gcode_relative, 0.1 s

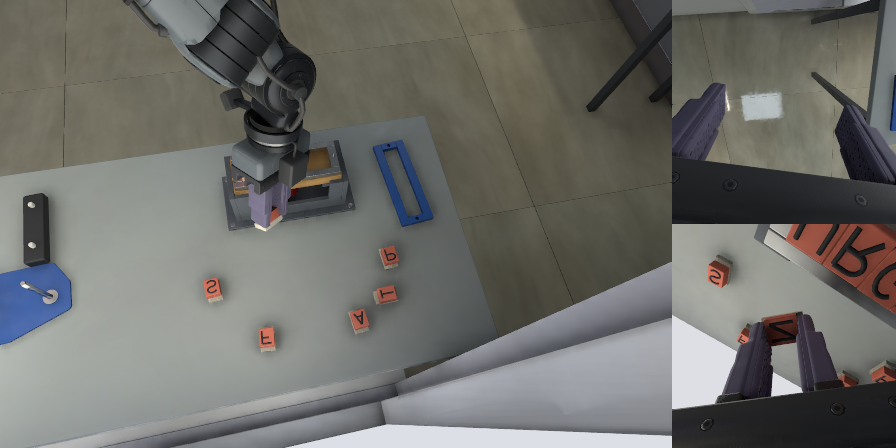R 292 -440 937, 29 -24 -93, -36 87 -34, 25. L 506 91 1130, 11 -13 -99, -49 -87 6, 94. Base. Camera 564 -507 1536, -33 22 -92, 45 89 5

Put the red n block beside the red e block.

T1 G91 G1 X-2.6 Y6.6 Z8.0 A-1.4 B0.3 C4.1 S0.0
